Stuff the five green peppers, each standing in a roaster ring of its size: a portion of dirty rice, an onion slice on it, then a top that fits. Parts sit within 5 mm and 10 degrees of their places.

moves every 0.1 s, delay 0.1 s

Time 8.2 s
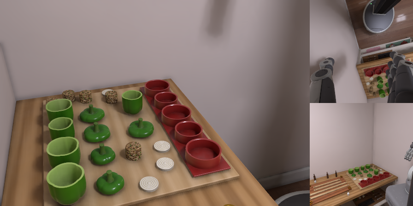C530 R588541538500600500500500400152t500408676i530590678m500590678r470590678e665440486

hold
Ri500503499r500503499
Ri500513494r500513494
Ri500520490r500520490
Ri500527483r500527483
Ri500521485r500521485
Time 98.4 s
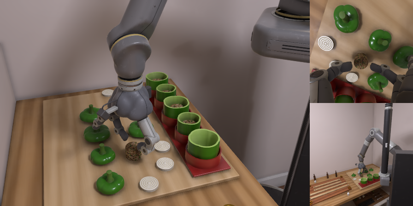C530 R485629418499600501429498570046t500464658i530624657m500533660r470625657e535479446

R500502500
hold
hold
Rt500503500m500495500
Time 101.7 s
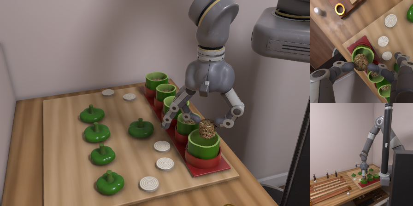C530 R533609414503600499406503533034t500469658i530601674m500527661r470600673e561453451

hold
hold
R500505500
R499512500
R499518500
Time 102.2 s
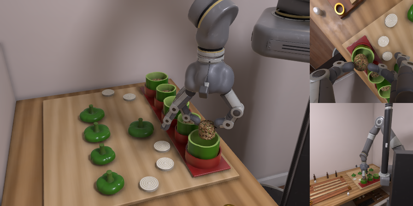C530 R533612414503600499406503533034t500469658i530601674m500527661r470600673e559455450

R500520500
R501516501
R500510501
R500504500
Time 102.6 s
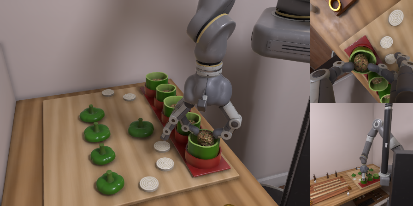C530 R533619414503600499406503533034t500469658i530601674m500527661r470600673e556459446

hold
hold
hold
Rt500502500m500497499
Rt500501500m500499500
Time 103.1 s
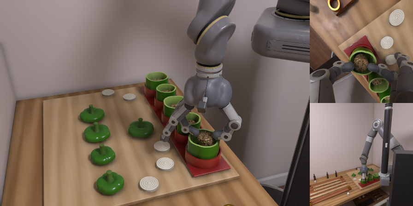C530 R533619414503600499406503533034t500469658i530601674m500527661r470600673e555459446

Rt500498500m500502500
Rt500497500m500503500
Rt500495500m500505500
Ri500512493m500506500r500511494
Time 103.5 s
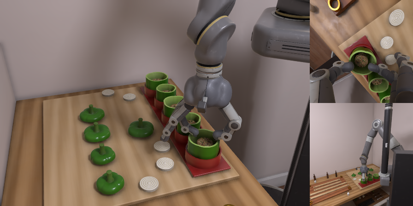C530 R533619414503600499406503533037t500468658i530601674m500528661r470600673e555459446

Ri500516490r500514492
Ri500516489r500515491
Ri500513490r500512491
Ri500509493r500510492
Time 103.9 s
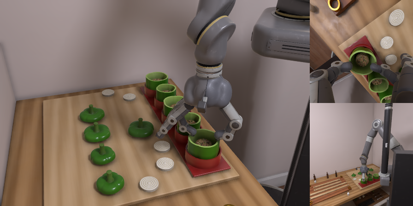C530 R533619414503600499406503533046t500465658i530615665m500534661r470613666e555459446

Ri500506495r500507494
Rm500499499r500505496
hold
R498498499i500501499
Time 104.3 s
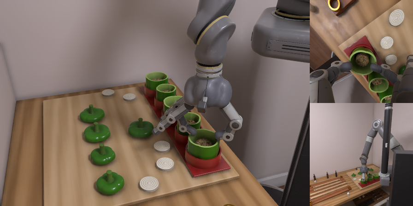C530 R533619414503600499406503533046t500464658i530624658m500533660r470624657e555459446

R495494497
R489494493501504501500
R479497487501512501500
R473503481500517501500
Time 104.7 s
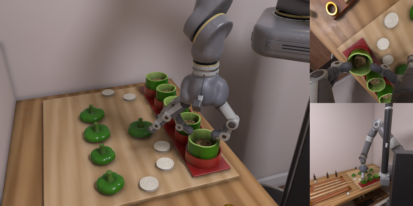C530 R529617412502600499407502538045t500464658i530625657m500533660r470625657e556459445

R469508479500518501500e488516487
R468510479501518501500
R467511480501518501500
R468513479500518502500
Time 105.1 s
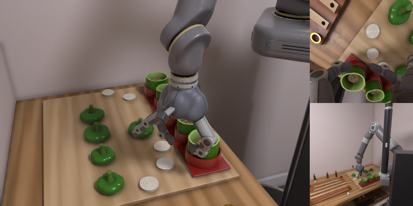C530 R513622401501600500424501565045t500464658i530625657m500533660r470625657e550468437

R469514480500518502500
R471515481501518501500
R474515483501518501500
R479512487500516502500
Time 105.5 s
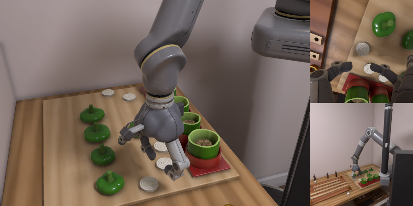C530 R500628393500600502446499584045t500464658i530625657m500533660r470625657e546480428

R487508491500512502500
R494504496500507501500
R498502499
hold
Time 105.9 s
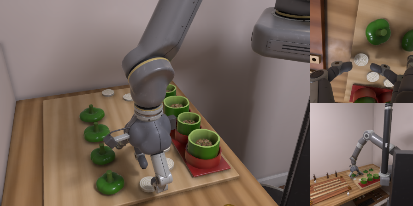C530 R496631390499600502456498590045t500464658i530625657m500533660r470625657e546484425

hold
hold
hold
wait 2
R501508500500501500500
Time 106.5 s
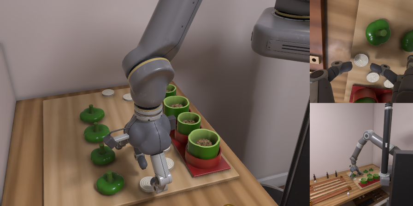C530 R496631390499600502456498590045t500464658i530625657m500533660r470625657e546484425

R501515500
R500516500
R500513501
R500507501
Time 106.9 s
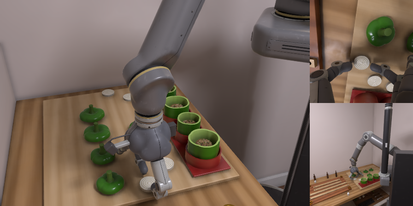C530 R497637390499600502457498590045t500464658i530625657m500533660r470625657e544488424

hold
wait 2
Rt500503499m500495500
hold
Rt500503500m500495500
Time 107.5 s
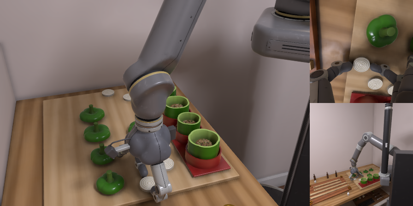C530 R497638390499600502457498590044t500465658i530625657m500532660r470625657e544488424

Rt500503500m500500501
Ri500498501m500498499r500498502
Rt500504499i500493506m500495498r500493506
Rt500503499i500493506r500493506
R500499500t500503499i500492506r500492506
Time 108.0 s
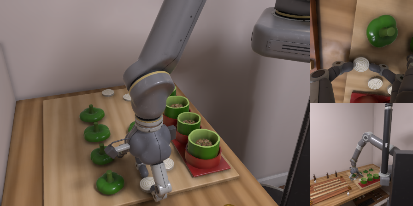C530 R497638390499600502457498590038t500468658i530621660m500529660r470621660e544488424

R500497500i500492506m500495499r500492506
R500496500t500504499i500492506r500492506
R501492501500499500500i500492505r500492505
R503487502500498500500i500492505r500492505
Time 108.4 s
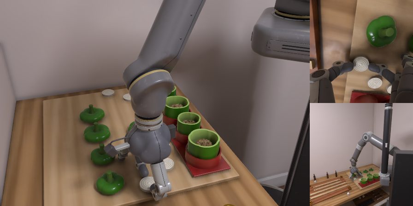C530 R496637390499600502457498590037t500468658i530612667m500528660r470613666e544488424

R508481505500494500500i500493504m500495498r500493504
R516475511500488500500i500493504r500493504
R523474516500484500500
R528476519500482500500
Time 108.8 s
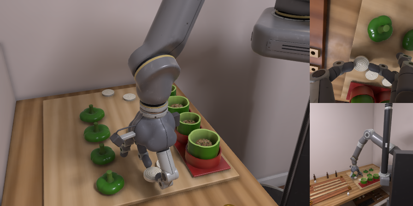C530 R500629393499600502448498585036t500468658i530603672m500528660r470604672e547479428

R530479520500482499500
R531482521501482499500
R533484522501482499500
R534486522500482499500
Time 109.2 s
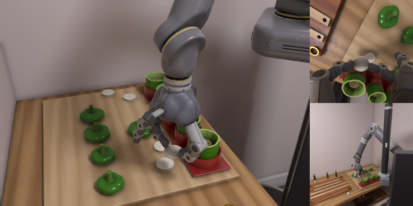C530 R513619402498600501426498567036t500468658i530600674m500528660r470601673e554466436

R532488521500483500500
R530491521501483500500
R525494516501484499500
R517497511500488499500
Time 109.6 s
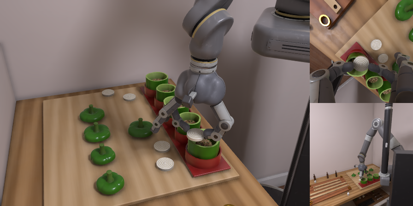C530 R529613412497600501409497541036t500468658i530600674m500528660r470601673e562455445

R508499506500493499500
R503500502
hold
hold
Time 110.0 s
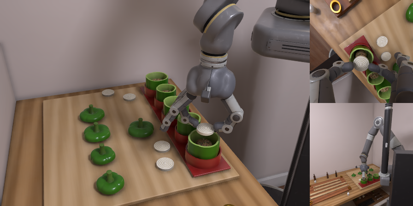C530 R532613414498600500406498533036t500468658i530600674m500528660r470601673e562454446

hold
hold
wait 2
R499507501
R499514501
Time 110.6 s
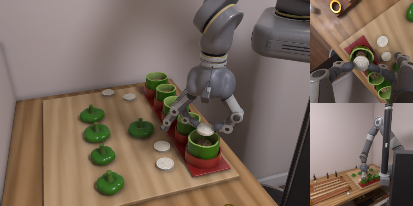C530 R532613414498600500406498533036t500468658i530600674m500528660r470601673e561455445

R499515501
R500512500
R501506500
hold
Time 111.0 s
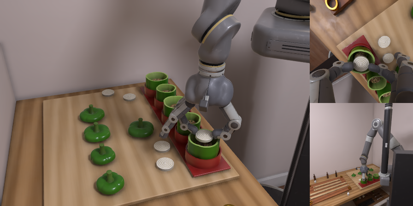C530 R532619415498600501406498533036t500468658i530600674m500528660r470601673e559458443

R500500501
hold
R500500500
hold
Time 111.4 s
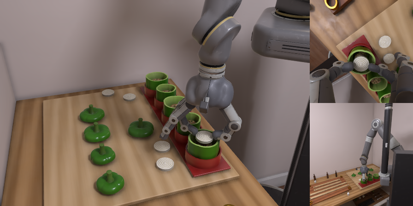C530 R532619415498600500406498533036t500468658i530600674m500528660r470601673e559459442

Rt500502499m500498499
Rt500501500m500499500
Rt500498500m500502500
Rt500497500m500503500
Rt500495500m500505500
Rt500497500i500512493r500512493
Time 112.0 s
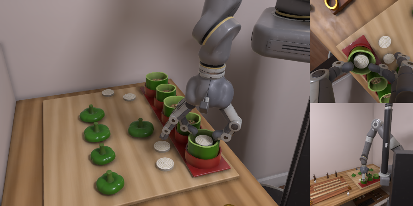C530 R532619415498600500406498533039t500467658i530600674m500530660r470601673e559459442

Ri500516490r500516490
Ri500516489r500516489
Ri500513490r500512490
Ri500509493r500509493
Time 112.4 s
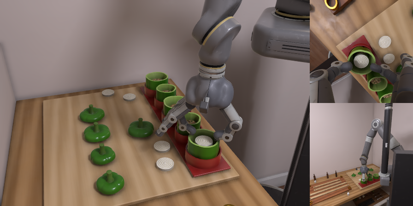C530 R532619415498600500406498533045t500465658i530616664m500533660r470617663e559459442

Ri500506495
Rr500503498
hold
R500498500i500501499
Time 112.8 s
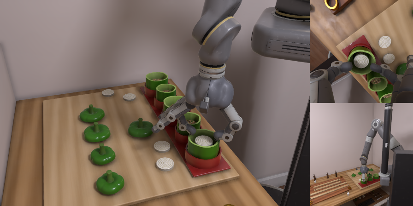C530 R532619415498600500406498533046t500464658i530624658m500533660r470625657e559459442

R500494500
R500488500500497500500
R500483501500491500500
R498478500500486500500
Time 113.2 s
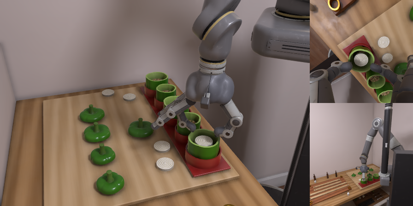C530 R532614415498600500404498527046t500464658i530624657m500533660r470624657e561456446

R495475499500484500500
R492476498500483500500
R488480498501483500500
R484486497501483500500
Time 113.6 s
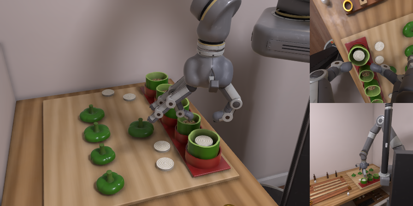C530 R529604414497600500400497501046t500464658i530624657m500533660r470624657e564451454

R481492495500483499500
R479499494500483499500e482508508
R476506494500483500500
R475512495500483500500
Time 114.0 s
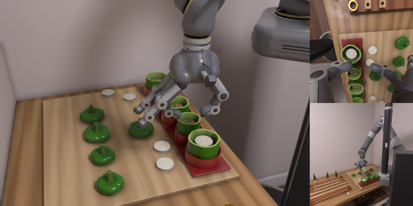C530 R521603412498600500403498478046t500464658i530624657m500533660r470624657e559452456

R477516495500483500500
R479519495500483500500
R482522496499483501500
R486524497499483501500
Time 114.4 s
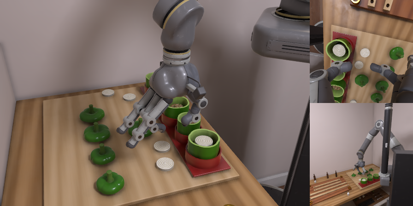C530 R511610409499600500412499453046t500464658i530624657m500533660r470624657e548460456

R490525498500482500500
R494525498500483500500
R498526499500483501500
R500524500499483501500
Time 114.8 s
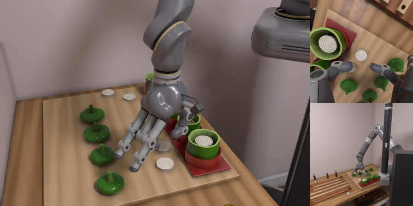C530 R506622408499600499428499431046t500464658i530624657m500533660r470624657e539469454

R501520501499483500500
R500514501500485500500
R500509500500488501500
R501505500500493501500
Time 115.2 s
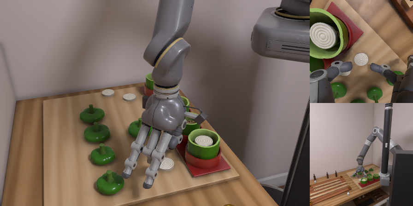C530 R507630408499600498447498415046t500464658i530624657m500533660r470624657e534476453

hold
hold
R500500500500500500500
R500500500
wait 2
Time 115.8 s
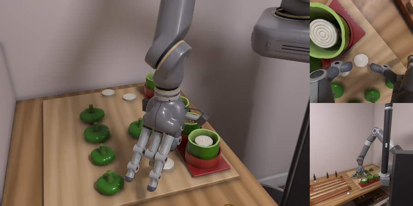C530 R507631408499600498451498413046t500464658i530624657m500533660r470624657e533477453

hold
R500508500
R500515500
R500516500
R500512500
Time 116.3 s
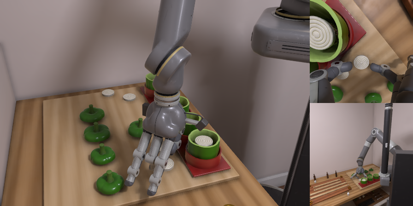C530 R507635408499600499451498413046t500464658i530624657m500533660r470624657e532479451

R500507501
hold
R500500500
hold
Rt500502500m500496500
Rt500503500m500495500
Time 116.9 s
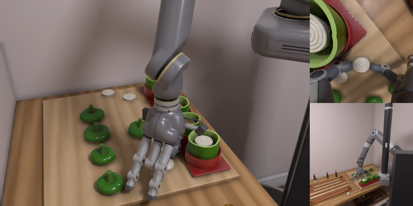C530 R507638408499600498451498413046t500464658i530624657m500533660r470624657e531481450

Rm500495500
Rt500503500m500499500
Rt500503499i500499501m500497499r500499500
Rt500504499i500494505m500495498r500496504
Ri500493506r500493506
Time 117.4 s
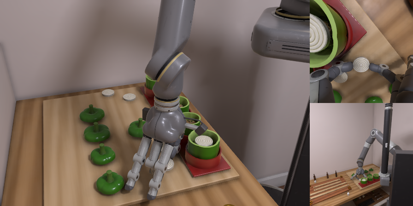C530 R507638408499600498451498413040t500467658i530624657m500530660r470623658e531481450

R500499500t500504499i500492506m500495498r500493505
R500498500i500492506r500493505
R500497500i500492506r500494504
R500494501i500492505m500495499r500492505
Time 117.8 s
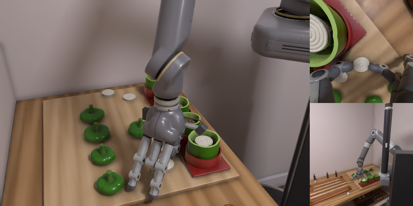C530 R507637408499600498451498413038t500468658i530615664m500529660r470614666e531481450

R500488501i500492505r500492505
R501481502500501499500i500492505r500493504
R506472509500503499500t500504498i500493504r500494503
R510465516500504500500
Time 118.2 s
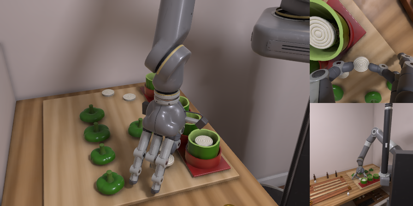C530 R507630409499600498450498413037t500468658i530605671m500529660r470605671e535474454

R515466524500505500500i500497502m500495498r500496502
R519471529500505500500
R521476534500505499500
R522481536500505499500
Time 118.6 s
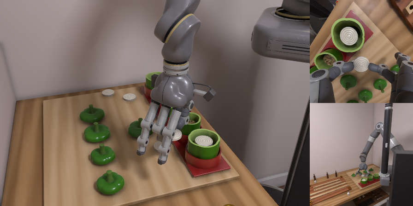C530 R513618419498600498445497417037t500469658i530601673m500529660r470601673e542463461

R522488536500505499500
R520494533501504499500
R515500524501504499500
R509504514
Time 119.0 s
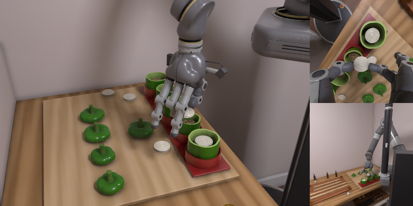C530 R522612434499600498439497421037t500469658i530601674m500529660r470600674e551454470

R504504507
hold
hold
hold
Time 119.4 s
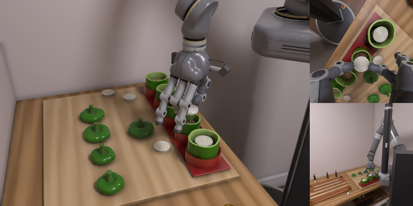C530 R525613438499600498437498422037t500469658i530601674m500529660r470600674e552454471

R500500500500501500500
hold
hold
R500507500
R500514500
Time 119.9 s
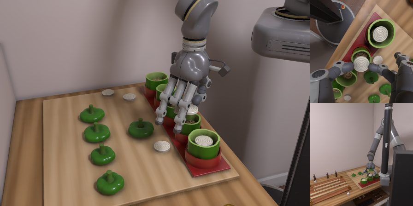C530 R525613438499600498436498423037t500469658i530601674m500529660r470600674e552454471

R500515499
R500512500
R500506500500499501500
hold
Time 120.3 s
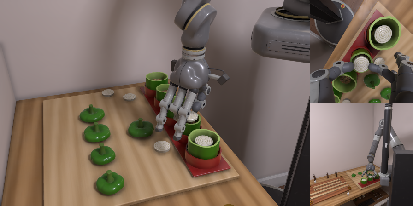C530 R525619438499600498437498423037t500469658i530601674m500529660r470600674e547458466

hold
hold
Rt500502499m500495498
Rt500501500m500498500
Rt500499500m500501500
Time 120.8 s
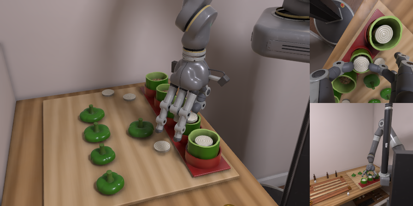C530 R525619438499600498437498422037t500469658i530601674m500529660r470600674e548457466

Rt500498500m500503500
Rt500496500m500504500
Ri500509495m500504500r500509495
Ri500516490r500515491
